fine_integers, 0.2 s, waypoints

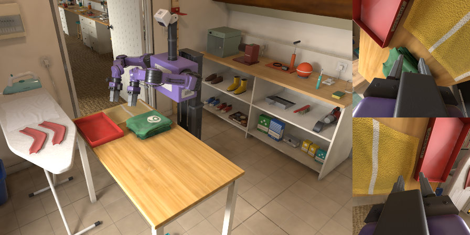R 425 -184 926, 35 22 -91, 82 41 41, 42. L 358 -49 927, 34 22 -91, -81 -41 -41, 42. Base. Camera 1084 1422 1763, -52 -69 -50, -80 60 0
42507,-18433,92645,15109,24792,5548,4163,35791,-4852,92665,-23535,14289,-2593,4180,0,0,0

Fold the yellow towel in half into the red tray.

40417,-20270,90818,16683,24422,4415,4313,35173,-5848,90847,-23421,15949,-2140,4331,3,0,-3
